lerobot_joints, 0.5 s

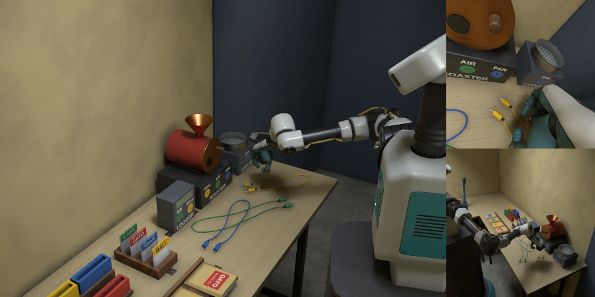R joints -15 75 106 42 -66 76, 405 -550 917, -4 12 -99, 64 -76 -11, 12, tips 18 28 107, 17 66 108, 6 43 75, -10 40 66, -21 39 59. Torso joints 364. Base. Camera 224 895 1782, 19 -86 -47, -98 -22 0
{"j1.pos": -14.5, "j2.pos": 74.8, "j3.pos": 105.9, "j4.pos": 41.5, "j5.pos": -66.0, "j6.pos": 75.7, "grip.pos": 12, "thumb_x.pos": 17.7, "thumb_y.pos": 27.8, "thumb_z.pos": 106.8, "index_x.pos": 17.3, "index_y.pos": 65.8, "index_z.pos": 107.9, "middle_x.pos": 6.0, "middle_y.pos": 43.4, "middle_z.pos": 74.8, "ring_x.pos": -9.7, "ring_y.pos": 40.4, "ring_z.pos": 65.8, "little_x.pos": -21.3, "little_y.pos": 39.3, "little_z.pos": 59.3, "t1.pos": 364.2, "forward.pos": 0.0, "left.pos": 0.0, "turn_left.pos": 0.0}

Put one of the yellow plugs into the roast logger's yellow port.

{"j1.pos": -25.9, "j2.pos": 67.0, "j3.pos": 97.4, "j4.pos": 20.6, "j5.pos": -35.7, "j6.pos": 101.7, "grip.pos": 12, "thumb_x.pos": 17.7, "thumb_y.pos": 27.6, "thumb_z.pos": 106.9, "index_x.pos": 17.8, "index_y.pos": 66.3, "index_z.pos": 108.2, "middle_x.pos": 6.0, "middle_y.pos": 43.6, "middle_z.pos": 74.6, "ring_x.pos": -9.8, "ring_y.pos": 40.6, "ring_z.pos": 66.1, "little_x.pos": -21.1, "little_y.pos": 39.5, "little_z.pos": 59.3, "t1.pos": 364.0, "forward.pos": 0.1, "left.pos": 0.0, "turn_left.pos": 0.0}
